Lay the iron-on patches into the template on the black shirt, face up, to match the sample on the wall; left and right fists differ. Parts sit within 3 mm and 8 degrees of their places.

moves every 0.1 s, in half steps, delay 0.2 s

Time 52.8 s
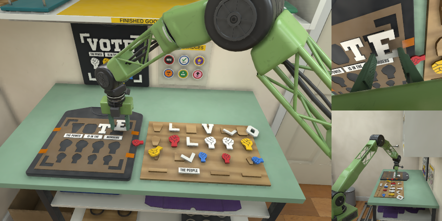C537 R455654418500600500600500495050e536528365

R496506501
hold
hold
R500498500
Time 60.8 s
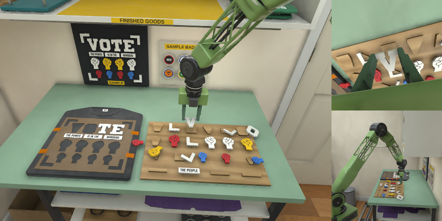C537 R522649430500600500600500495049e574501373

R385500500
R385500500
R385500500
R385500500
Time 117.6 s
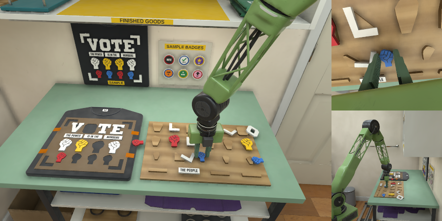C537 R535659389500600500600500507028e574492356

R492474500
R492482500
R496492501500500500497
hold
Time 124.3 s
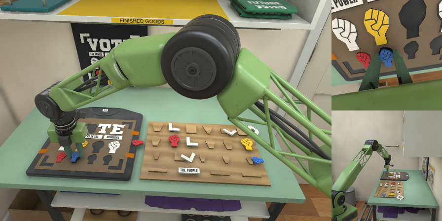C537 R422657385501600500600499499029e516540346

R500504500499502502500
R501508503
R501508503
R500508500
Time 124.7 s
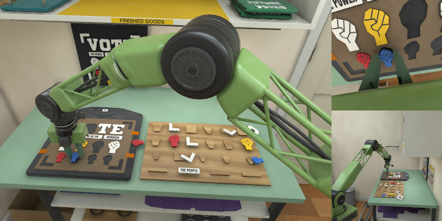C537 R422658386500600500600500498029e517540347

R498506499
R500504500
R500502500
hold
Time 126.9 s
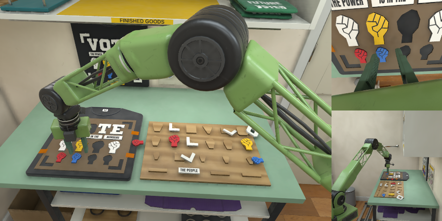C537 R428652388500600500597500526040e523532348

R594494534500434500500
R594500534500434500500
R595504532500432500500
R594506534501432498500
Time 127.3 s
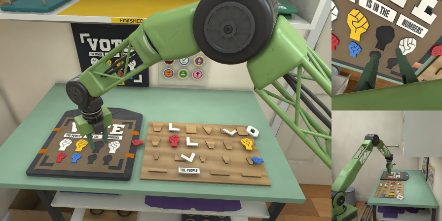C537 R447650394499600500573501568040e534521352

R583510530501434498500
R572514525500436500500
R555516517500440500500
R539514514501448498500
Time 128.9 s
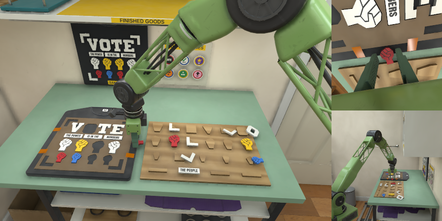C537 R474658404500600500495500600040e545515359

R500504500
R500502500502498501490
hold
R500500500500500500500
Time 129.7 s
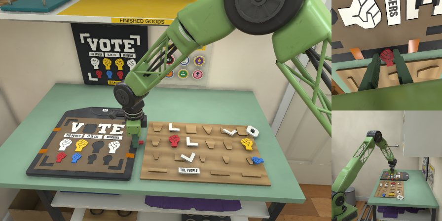C537 R474659404500600500494500600031e544515359

R495476496
R491476495
R493484496
hold
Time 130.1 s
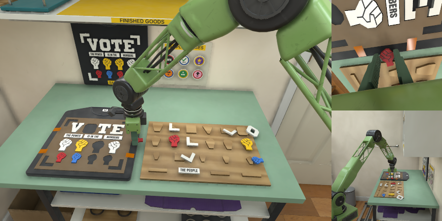C537 R473654403500600500494500600031e545513358

hold
hold
R494498498500514500500
R487496494500530500500
R476494488500544500500
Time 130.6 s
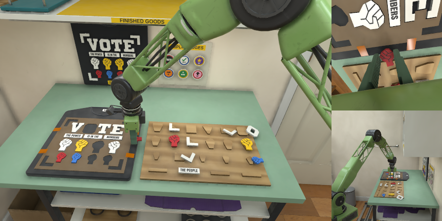C537 R472654403500600500494500600031e546513357

R466494483500554500500
R455494477500560500500
R447496475500562500500
R446498473500560500500
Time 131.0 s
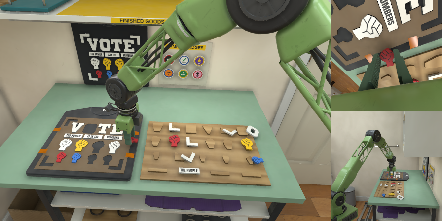C537 R468652401500600500525500597031e543514356

R444500472500560500500
R444498472500560500500
R444500472500560500500
R444504472499562502500
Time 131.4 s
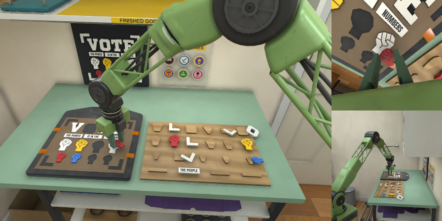C537 R455652394500600500569500573031e535519351

R446508473499562502500
R451510474500560500500
R458514479500558500500
R467514485499554502500
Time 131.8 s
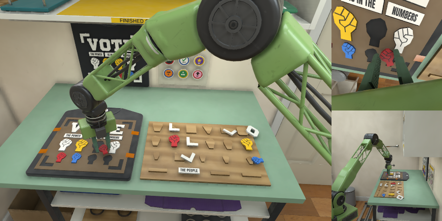C537 R443653388500600500594500535031e529525348

R476512488499548502500
R487512494500534500500
R493510496500522500500
R496502499500512500500
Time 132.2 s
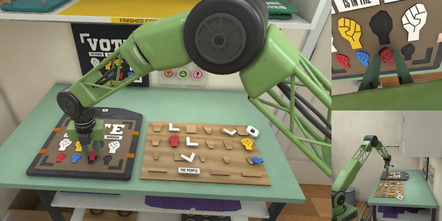C537 R437655385500600500600500498031e525529346

hold
hold
hold
R500506500
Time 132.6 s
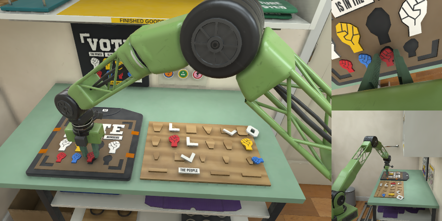C537 R436656385500600500600500490031e524529346

R500510500
R500512500
R502510501
R502508501
R500506500
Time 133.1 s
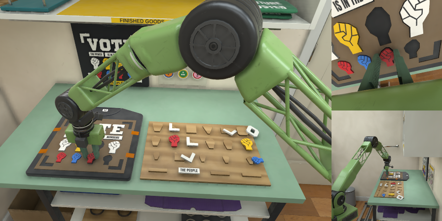C537 R436658385500600500600500491031e524530347

hold
hold
hold
R500500500500500500504
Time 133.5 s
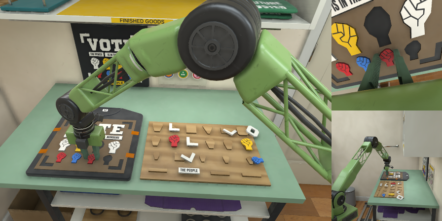C537 R436659385500600500600500491031e524531347

hold
R500500500
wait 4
R500488500
R502474501500498500500
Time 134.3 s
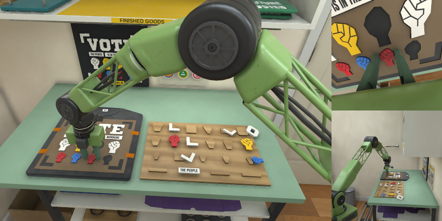C537 R436659385500600500600500491035e524531347

R511464504500490500500
R523464507500480500518
R543468511500468500500
R560474515500458500500
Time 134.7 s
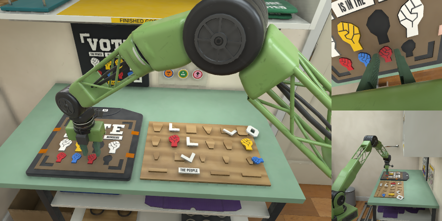C537 R438652386500600500600500498036e527526346

R580482519500454500500
R596490522500456500500
R603494526500456500500
R603498526500456500500
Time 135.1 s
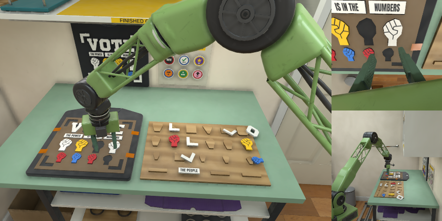C537 R455649390500600500596500530053e538516348

R603500526501456498500
R604500524501454498500
R602498523501454498500
R601500525501456498500
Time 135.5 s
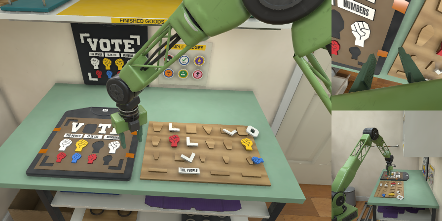C537 R474648394499600500583500556053e547508351

R603500526500456500500
R603502526498456499500
R604502524499454497500
R600508523501454498500
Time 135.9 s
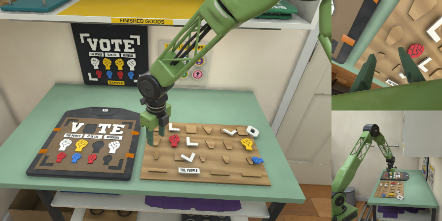C537 R499648400499600500557501582053e562499356

R592512522500456500500
R578518520501456498500
R558522516501460498500
R541520511500466500500
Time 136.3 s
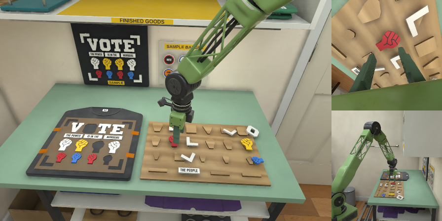C537 R518651405500600500526500597053e571495360

R525514506500474500500
R516508503501482498500
R506504500
hold
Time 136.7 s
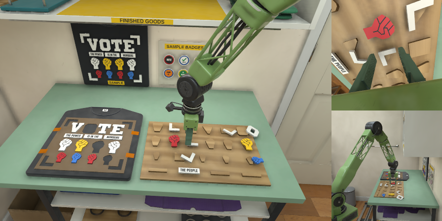C537 R525654407500600500506500600053e573495363

hold
R500508500
R500514500
R498516499
R498514499
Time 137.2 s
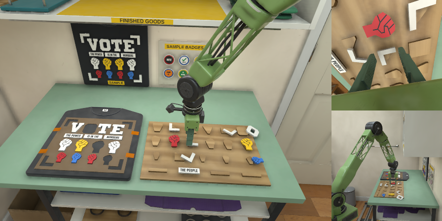C537 R525655407500600500505500600053e572496364

R500512500
R500508500
R500504500
hold
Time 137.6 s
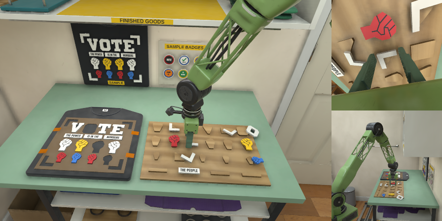C537 R525658407500600500505500600053e571498365

R500500500500500500490
hold
hold
hold
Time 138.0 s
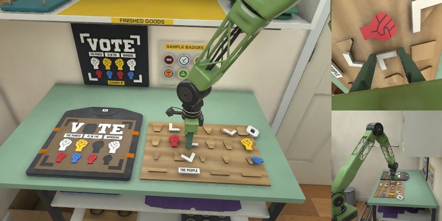C537 R525659407500600500505500600050e571498365

R500498500
R500488500
R500480500
R496474501
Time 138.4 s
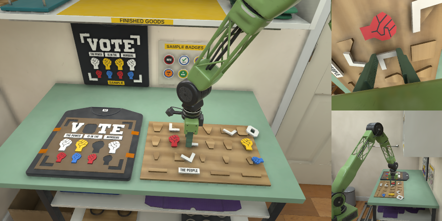C537 R525658407500600500505500600043e571497364

R490478499
R492486498
R496494499
hold
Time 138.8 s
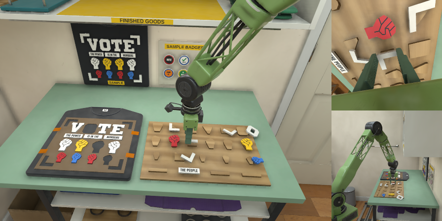C537 R524653406500600500505500600043e573496362

hold
R490496499
R476490497
R455486490
R435486486
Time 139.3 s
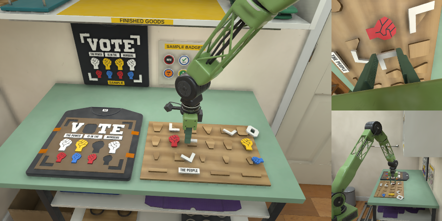C537 R522652406500600500505500600043e572495361

R413488483
R399490481
R391494479
R391496479
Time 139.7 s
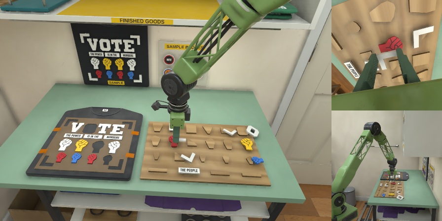C537 R507649403501600500505500600043e564499357

R391500479
R391500479
R391500479
R393500479
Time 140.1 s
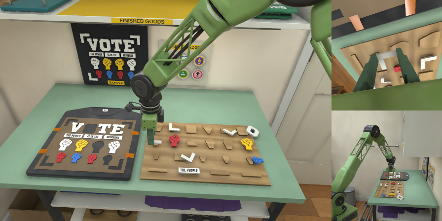C537 R483649399501600500505500600043e551506354

R391502479
R391500479
R391500479
R391500479
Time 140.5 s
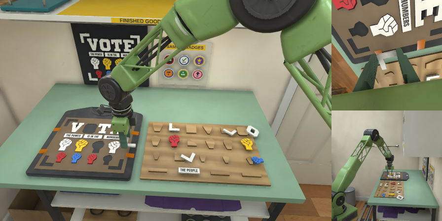C537 R463649395501600500505500600043e542513351

R391502479
R393502479
R393502479
R391502479
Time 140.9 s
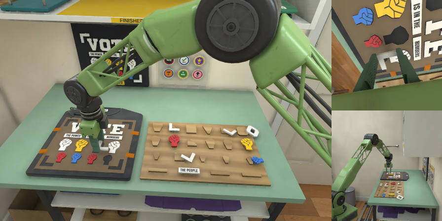C537 R440649390501600500505500600043e529525348

R391506479
R393510479
R405518481
R419522485
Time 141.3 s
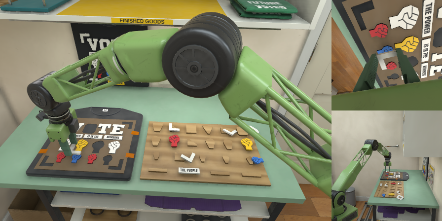C537 R414649385501600500505500600043e512547345

R438524489
R454524492
R472518495
R484512497
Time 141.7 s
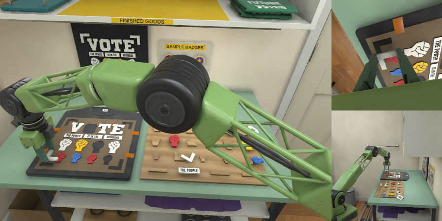C537 R398654382501600500505500600043e502564344

hold
R498500499
hold
hold
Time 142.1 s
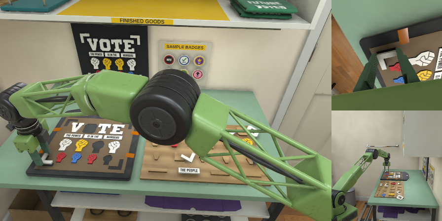C537 R395656381500600500505500600043e501567344

hold
R500506500
R500510500
R500512500
R500508500
